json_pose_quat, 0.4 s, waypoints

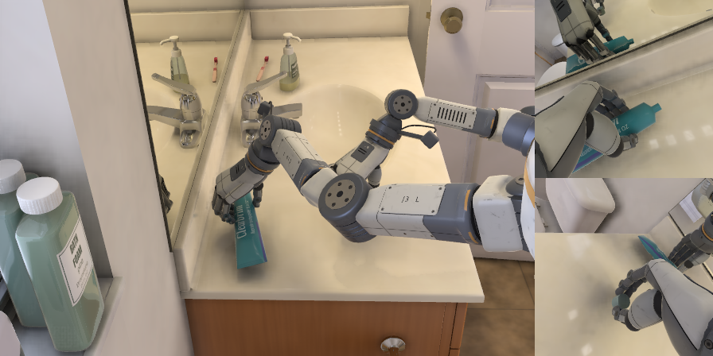R 484 31 54, 1 4 -100, 13 99 4, 17, tips 15 30 124, 23 61 125, 6 64 125, -10 41 57, -22 41 52. L 653 191 57, 12 -25 -96, -59 -80 13, 36, tips 16 -21 124, 20 -71 126, 4 -72 125, -13 -73 121, -28 -71 109. Camera -193 802 820, 65 -52 -56, -65 -76 -5
{"right": {"position": [0.484, 0.031, 0.054], "rotation": [0.001, 0.065, 0.998, 0.021], "gripper": 0.017, "thumb": [0.015, 0.030, 0.124], "index": [0.023, 0.061, 0.125], "middle": [0.006, 0.064, 0.125], "ring": [-0.010, 0.041, 0.057], "little": [-0.022, 0.041, 0.052]}, "left": {"position": [0.653, 0.191, 0.057], "rotation": [0.101, 0.943, -0.302, 0.097], "gripper": 0.036, "thumb": [0.016, -0.021, 0.124], "index": [0.020, -0.071, 0.126], "middle": [0.004, -0.072, 0.125], "ring": [-0.013, -0.073, 0.121], "little": [-0.028, -0.071, 0.109]}}

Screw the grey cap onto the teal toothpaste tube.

{"right": {"position": [0.469, -0.007, 0.113], "rotation": [0.029, -0.088, 0.976, 0.196], "gripper": 0.002, "thumb": [0.016, 0.042, 0.121], "index": [0.022, 0.055, 0.123], "middle": [0.006, 0.058, 0.123], "ring": [-0.010, 0.043, 0.056], "little": [-0.022, 0.042, 0.051]}, "left": {"position": [0.590, 0.141, 0.098], "rotation": [0.210, 0.876, -0.429, 0.061], "gripper": 0.021, "thumb": [0.017, -0.056, 0.112], "index": [0.020, -0.050, 0.120], "middle": [0.004, -0.062, 0.122], "ring": [-0.012, -0.068, 0.121], "little": [-0.028, -0.068, 0.110]}}
